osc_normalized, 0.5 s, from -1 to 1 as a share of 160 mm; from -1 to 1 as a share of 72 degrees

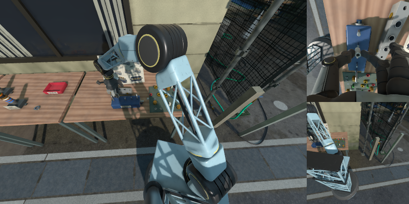R 466 637 973, -1 -1 -100, 96 29 -1, 12, tips 0 -19 176, 30 98 176, 0 17 178, -30 98 176. Base. Camera 10 220 1626, 56 13 -82, 23 -97 0

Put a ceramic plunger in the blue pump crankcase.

[-0.012, 0.020, -0.107, 0.021, -0.031, 0.000, 1.00, 0.000, 0.000, 0.000, 0.000, 0.000, 0.000, 0.000, 0.000, 0.000, 0.000, 0.000, 0.000, 0.000, 0.000, 0.000]
